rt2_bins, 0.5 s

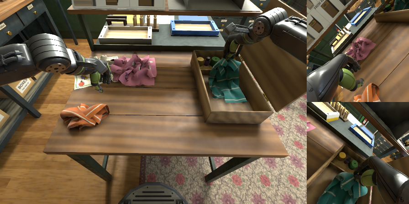R 656 -326 139, 1 0 -100, 100 -1 1, 0, tips 16 44 124, 22 55 125, 3 51 124, -13 49 122, -28 50 109. L 469 192 146, 1 0 -100, -96 27 -1, 29, tips 15 -25 124, 21 -69 125, 4 -69 125, -13 -69 122, -27 -71 109. Base. Head 0 52. Camera 99 13 521, 61 -1 -79, 0 -100 1

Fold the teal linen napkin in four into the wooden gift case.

0 126 128 130 128 128 128 255 128 128 128 128 128 128 128 128 128 128 128 128 128 128 128 128 128 128 128 128 128 178 128 128 128 128 128 128 128 128 128 128 128 128 128 128 128 128 128 128 128 128
